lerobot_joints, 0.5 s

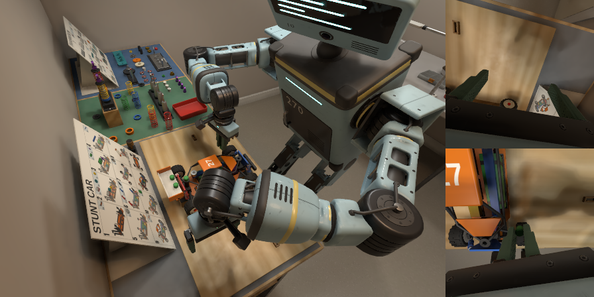R joints 108 27 -83 115 -94 96 76, 409 -73 126, 0 0 -100, 21 -98 0, 15. L joints 117 34 -89 77 92 -93 -47, 595 229 156, 0 0 -100, 100 0 0, 110. Torso joints 424. Base. Camera 708 437 742, -35 -59 -73, -88 47 4
{"right_j1.pos": 107.8, "right_j2.pos": 27.0, "right_j3.pos": -83.0, "right_j4.pos": 115.1, "right_j5.pos": -93.9, "right_j6.pos": 96.3, "right_j7.pos": 75.5, "right_grip.pos": 14, "left_j1.pos": 117.3, "left_j2.pos": 34.4, "left_j3.pos": -89.2, "left_j4.pos": 77.1, "left_j5.pos": 91.6, "left_j6.pos": -92.6, "left_j7.pos": -47.1, "left_grip.pos": 100, "t1.pos": 423.8, "forward.pos": 0.0, "left.pos": 0.0, "turn_left.pos": 0.0}

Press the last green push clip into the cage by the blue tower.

{"right_j1.pos": 109.1, "right_j2.pos": 14.5, "right_j3.pos": -82.0, "right_j4.pos": 112.3, "right_j5.pos": -92.2, "right_j6.pos": 98.1, "right_j7.pos": 97.7, "right_grip.pos": 0, "left_j1.pos": 117.3, "left_j2.pos": 34.4, "left_j3.pos": -89.2, "left_j4.pos": 77.1, "left_j5.pos": 91.6, "left_j6.pos": -92.6, "left_j7.pos": -47.1, "left_grip.pos": 100, "t1.pos": 423.8, "forward.pos": 0.1, "left.pos": 0.0, "turn_left.pos": 0.0}
